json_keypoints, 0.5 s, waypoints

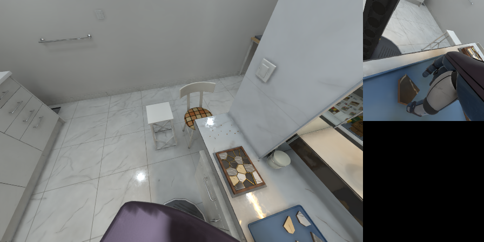R 32 -488 45, 2 2 -100, 36 93 2, 35, tips 12 7 105, 12 72 105, 5 36 62, -8 34 56, -18 33 50. Base. Camera 116 27 767, 57 25 -78, 41 -91 0
{"arm": {"points": [30.0, -490.7, 165.3, 22.5, -513.9, 44.7, 41.9, -462.9, 46.0], "thumb": [12.2, 7.0, 104.7], "index": [12.4, 72.0, 105.2], "middle": [5.4, 36.4, 62.1], "ring": [-8.0, 33.6, 55.7], "little": [-17.9, 32.8, 50.0]}, "base": [0.0, 0.0, 0.000]}

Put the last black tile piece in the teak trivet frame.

{"arm": {"points": [21.9, -492.6, 158.4, 13.4, -516.4, 37.9, 32.8, -464.8, 39.0], "thumb": [12.3, 6.3, 104.7], "index": [12.4, 72.2, 106.0], "middle": [5.4, 36.3, 62.2], "ring": [-8.1, 34.0, 55.0], "little": [-17.7, 32.7, 49.7]}, "base": [0.0, 0.0, 0.001]}
